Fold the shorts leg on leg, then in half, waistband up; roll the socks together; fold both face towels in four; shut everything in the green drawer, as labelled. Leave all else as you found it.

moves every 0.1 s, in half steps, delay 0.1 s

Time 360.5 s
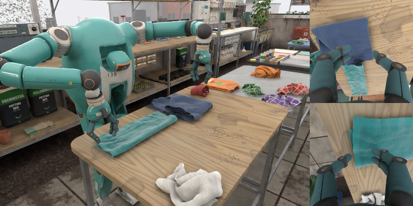C523 R451614438509599509570487571047t500468645i512532646m488531647e372547430 L557584524500600499558499419050t500534646i512467647m488467647e555527600

hold
R499506499
R499512499
R500518500
R500522500
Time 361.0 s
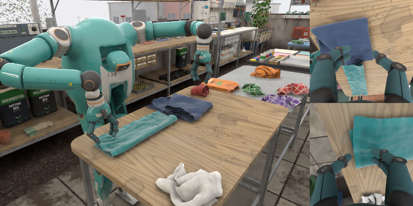C523 R451616438509599509569487571047t500468645i512532646m488531647e372548430 L557584524500600499558499419050t500534646i512467647m488467647e555527600

R500528500
R501532501
R501530501
R500524500501500499500
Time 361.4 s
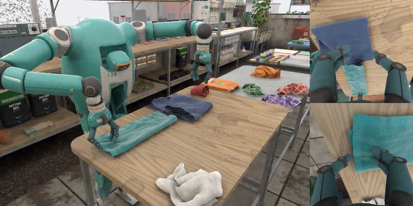C523 R451622438509599509569487571047t500468645i512532646m488531647e373551431 L557584524500600499558499419050t500534646i512467647m488467647e555527600

R499520499
R500514500t500502500i500497500m500498500
Rt500506499i500495500m500494499 L500500500501500501500
R504506504t500514497i500490498m500489497
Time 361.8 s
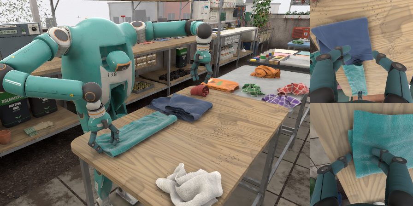C523 R451625438509599509570487571045t500468645i512531646m488531647e373552431 L557584524500600499558499419050t500534646i512467647m488467647e555527600

R506506506t500523493i500484496m500482495
R504504504501500499500t500524492i500481495m500481495
R503500503501500499500i500485496m500484496
R503500503501500499500t500505500i500492499m500492499
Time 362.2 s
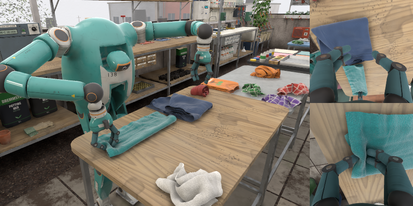C523 R452626439510599510569486571007t500491639i512515643m488515643e373553431 L557584524499600500558500419050t500534646i512467647m488467647e555528600

R503500503501500499500t500499503i500498501m500497501
R503500503503500497500t500497503i500500501m500498501
R503502503t500495503i500501501m500501501
R501502504501500499500t500493504i500503502m500503502
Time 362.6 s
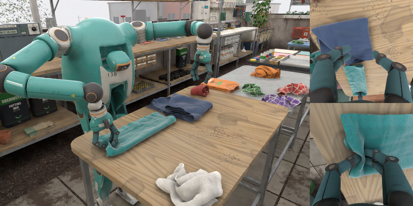C523 R452625439511599511569484570006t500490641i512514644m488513644e373553431 L557584524499600500558500419050t500534646i512467647m488467647e555528600

R501502504503500497500t500491504i500504502m500505502
R503502503503500497500t500495503i500502502m500503502
R503502503503500497500t500502500i500500501m500499500
R504502504503500497500t500509497i500495498m500494498
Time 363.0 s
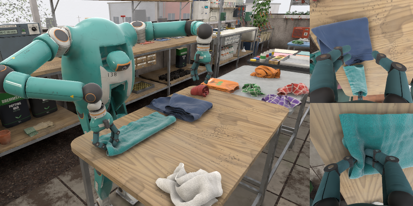C523 R453625440513598513569482570016t500483645i512516646m488516646e372553431 L557584524499600500558500419050t500534646i512467647m488467647e555528600

R504504504504500496500t500517493i500488496m500487496
R504502504504500496500t500520490i500485494m500484494
R501500501504500496500t500518491i500485495m500485494
R501502501506500494500t500518491i500486495m500485494
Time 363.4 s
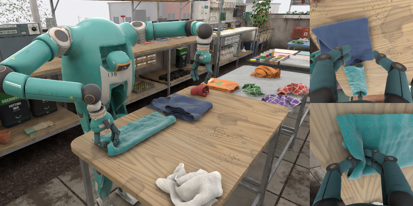C523 R454625441516597516568478570003t500491643i512511644m488510645e371554432 L557584524499600500558500419050t500534646i512467647m488467647e555528600

R503502503506500494500
Rt500518490i500486494m500485494
R501504501t500519490
Ri500485494
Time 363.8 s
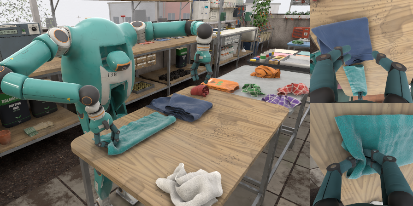C523 R454626441519596519567474569002t500491643i512510645m488510645e371554432 L557584524499600500558500419050t500534646i512467647m488467647e555528600

Rm500485493
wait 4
R501496501497500503500
R501488501494500506500
R503482503493500507500m500484493
R504476504491500508500 L500500500
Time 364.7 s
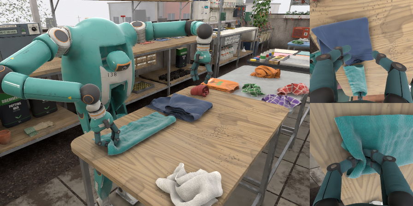C523 R454624441516597516568477570002t500491643i512510645m488510645e372553431 L557584524499600500558500419050t500534646i512467647m488467647e555528600

R507470507490500510500
R510464510489500511500
R514458514487500515500
R517452517484500518500
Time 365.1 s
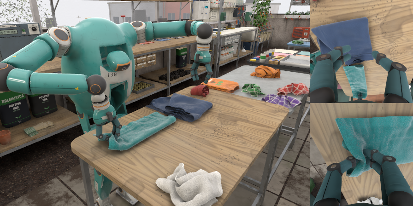C523 R456617443508599508570488571002t500491643i512510645m488509645e379551429 L557584524500600500558500419050t500534646i512467647m488467647e555528600

R522446523483500517500t500520489
R528442529484500515500
R533440537486500514500
R539444543487500513500e591476501
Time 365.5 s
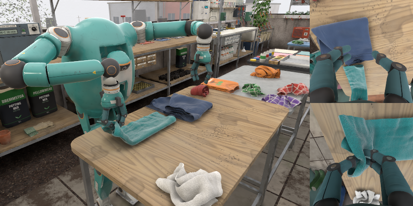C523 R461605448496600496570505571002t500490643i512509645m488509645e395547428 L557584524499600500558500419050t500534646i512467647m488467647e555528599

R543454544487500513500e593462504
R543466544490500513500e590450510
R541476542491500511500e580452514
R535482536493500507500e569458516
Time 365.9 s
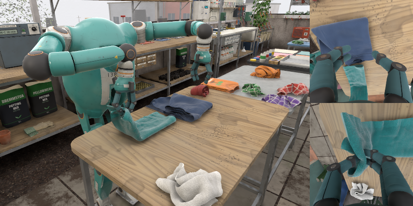C523 R470595458487598487569518570002t500490644i512509645m488509645e414538430 L557584524500600500558500419050t500534646i512467647m488467647e555527600

R529488530494500506500e556464518
R525492526496500504500e548466518
R521494521496500504500e538472516
R515498519497500503500e531482515
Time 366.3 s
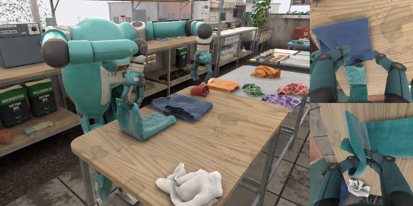C523 R476593464483597483568524569002t500490644i512509645m488508645e425531434 L557584524500600500558500419050t500534646i512467647m488467647e555528599

R510498510
hold
hold
hold
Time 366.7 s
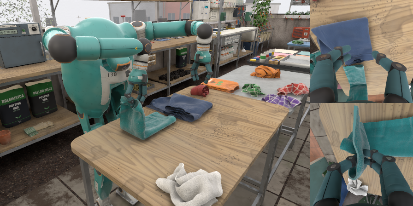C523 R478593466482597482568526569002t500490644i512509645m488508645e427529435 L557584524499600500558500419050t500534646i512467647m488467647e555528599

hold
hold
hold
R500500500499500501500
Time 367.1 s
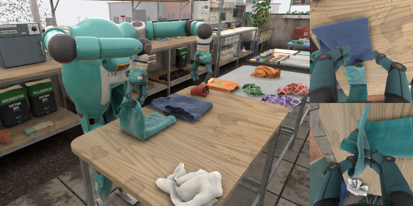C523 R478593466482597482568525569002t500490644i512509645m488508645e427529435 L557584524499600500558500419050t500534646i512467647m488467647e555528600

R501500501
R508500509499500501500
R514500514497500503500
R520502520497500503500i500486494e535486519
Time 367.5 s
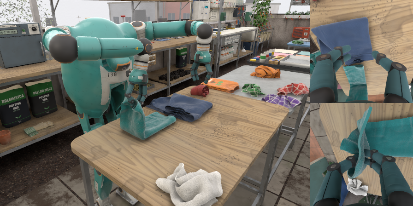C523 R479593467481596481568527569002t500490644i512509645m488508645e430529436 L557584524499600500558500419050t500534646i512467647m488467647e555528600

R524504527496500504500e541476525
R528506531494500506500e551486532
R533508537494500506500e553500537
R539514543493500507500e560508545
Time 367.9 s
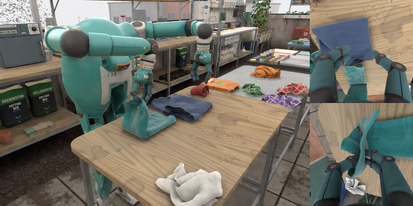C523 R484594473478595478567532568002t500490644i512509645m488508644e441527443 L557584524499600500558500419050t500534646i512467647m488467647e555528599

R543516547493500507500e567496557
R546524550493500507500e567492566
R547528551491500506500e564506571
R547538551491500506500e560526576
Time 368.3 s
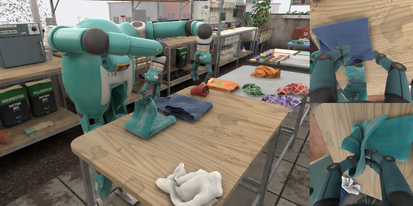C523 R494598483472592472565539565001t500490644i512509645m488508644e455527457 L557584524500600500558500419050t500534646i512467647m488467647e555527600

R545544549493500507500e553534574
R539546543494498506500
R532546536494498506500
R525542529
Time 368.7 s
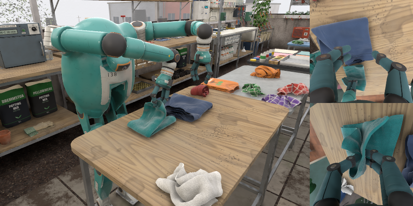C523 R503608493468589467562546563001t500490644i512509645m488508644e465535473 L557584524499600500558500419050t500534646i512467647m488467647e555528599

R520540523496500501500
R515536516496500501500
R513530513
R510526510499500501500
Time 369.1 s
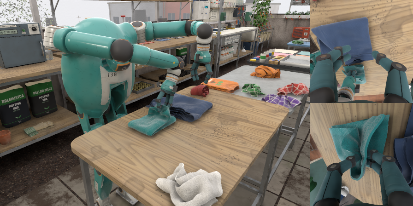C523 R507616497466587465561549562001t500490644i512509645m488508644e468541481 L557584524499600500558500419050t500534646i512467647m488467647e555528599

R507520507
hold
hold
R500500500
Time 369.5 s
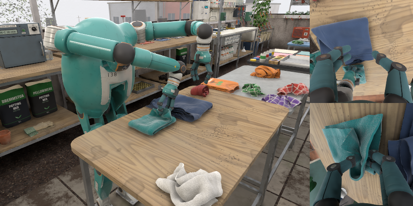C523 R508620499465587464561550562001t500490644i512509645m488508644e469543484 L557584524499600500558500419050t500534646i512467647m488467647e555528600

hold
Rm500486494
R501500501t500516492i500490496m500489496
Rt500514494i500492497m500492497
R503500503t500512495i500494498m500494498
R504500504t500505498i500498500m500498500
